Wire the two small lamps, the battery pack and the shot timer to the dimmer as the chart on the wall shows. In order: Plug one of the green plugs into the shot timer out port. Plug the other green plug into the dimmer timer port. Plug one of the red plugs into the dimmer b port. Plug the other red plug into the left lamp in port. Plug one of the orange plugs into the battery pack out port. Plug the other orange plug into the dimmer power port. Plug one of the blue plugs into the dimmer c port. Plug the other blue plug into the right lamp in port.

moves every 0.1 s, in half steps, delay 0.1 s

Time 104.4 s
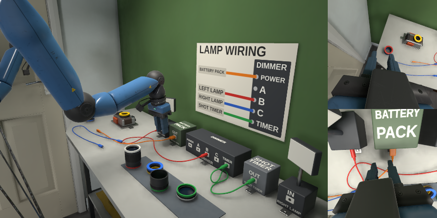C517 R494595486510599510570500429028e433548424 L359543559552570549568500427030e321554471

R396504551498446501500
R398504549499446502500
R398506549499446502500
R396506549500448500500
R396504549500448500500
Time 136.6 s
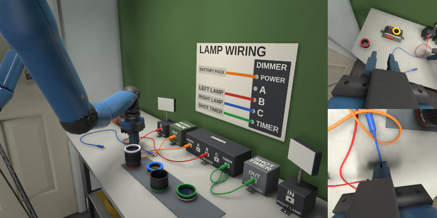C517 R467609474503600497438500422003e441548400 L383543526553570549568500427030e344554438

R498476501
R493468504
R481472507500496500500
R467480513498492499500
R455488520500488500500
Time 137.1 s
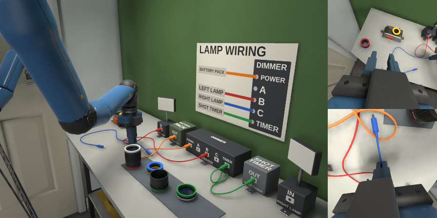C517 R464603476503600497439500420003e441547400 L383543526553570549568500427030e344554438

R446494522500488500500
R441498522500486500500
R443500523500486500500
R453508519500490500500
R465516513502492501500
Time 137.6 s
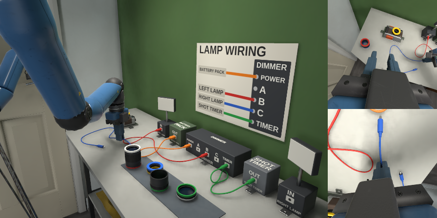C517 R449602482504600497449500414003e436546404 L382543526553570549568500427030e344554438

R481524507
R493530502499498502500
R498526501
R500516500500500500513
R500506500
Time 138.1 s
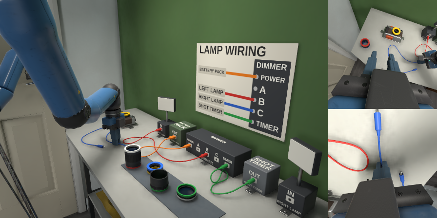C517 R445609483503600498452499412003e435545405 L383543526553570549568500427030e344554438

hold
hold
hold
hold
R500498500500500500504
